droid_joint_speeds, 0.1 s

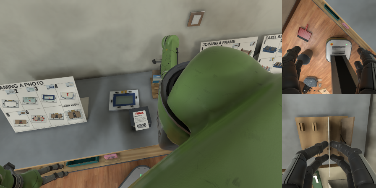R joints 55 32 18 53 134 129 124, 393 -647 110, 0 0 -100, 71 -71 0, 1, tips 18 -8 146, 18 9 147, -18 9 147, -18 -8 147. L joints -4 -59 92 84 107 163 -159, 346 176 206, 0 0 -100, 0 -100 0, 126, tips 18 74 147, 18 -74 147, -18 -74 147, -18 74 147. Torso joints 768. Base. Head -48 55. Camera 80 -56 804, 38 -43 -82, -75 -67 0

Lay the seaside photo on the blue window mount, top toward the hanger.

[0.00, -0.04, 0.06, 0.03, -0.06, 0.09, -0.05, 1.00, 0.000, 0.000, 0.000, 0.000, -0.011, 0.001, 0.000, -0.013, 0.000, 0.000, 0.000, 0.000, 0.00, 0.00, 0.00, 0.00, 0.00, 0.00, 0.00, 0.00, 0.000, 0.000, 0.000, 0.000, 0.000, 0.000, 0.000, 0.000, 0.000, 0.000, 0.000, 0.000, 0.000, 0.000, 0.000, 0.00, 0.00, 0.00]
